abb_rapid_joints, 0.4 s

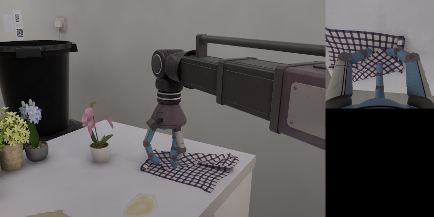R joints -18 113 113 2 -92 -5, 675 210 1008, -4 3 -100, 92 39 -2, 41, tips 0 -29 146, 25 14 146, -25 14 146. Torso joints 774. Camera -77 369 1367, 94 -18 -28, -19 -98 0
MoveAbsJ [-17.8,113.1,113.1,2.1,-91.6,-5.2], vmax, fine, tool0;
g_MoveTo 41.2;
Set_thumb [0.0,-28.8,146.3];
Set_index [24.6,14.1,146.3];
Set_middle [-24.9,14.3,146.3];
Set_torso [773.8];

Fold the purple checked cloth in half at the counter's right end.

MoveAbsJ [-17.8,113.2,113.2,2.0,-91.5,-5.2], vmax, fine, tool0;
g_MoveTo 41.5;
Set_thumb [0.0,-29.0,146.3];
Set_index [25.0,14.1,146.4];
Set_middle [-25.0,14.5,146.1];
Set_torso [771.5];
